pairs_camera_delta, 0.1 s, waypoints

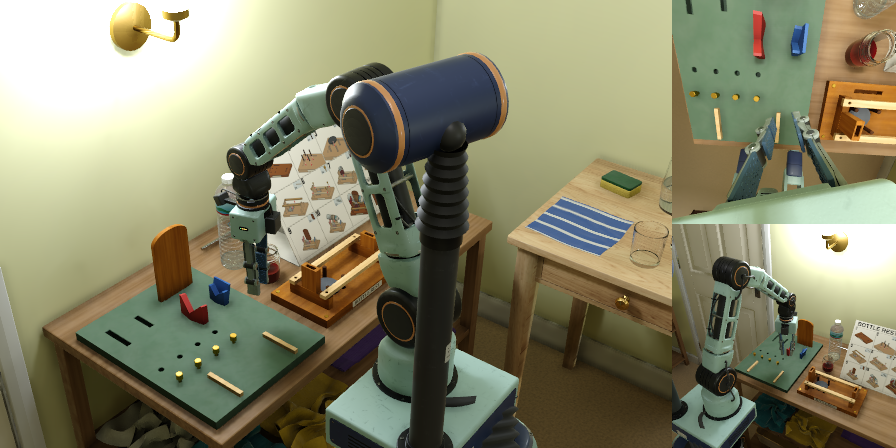R -160 113 1759, 0 84 54, 33 -51 80, 31. Base. Camera 1964, 0 -85 -53

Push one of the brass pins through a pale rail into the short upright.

position x=-27 y=+17 z=-14 rotation rx=-0.5 ry=+8.0 rz=+5.1 | base forward=+0 left=+0 turn_left=+0.0
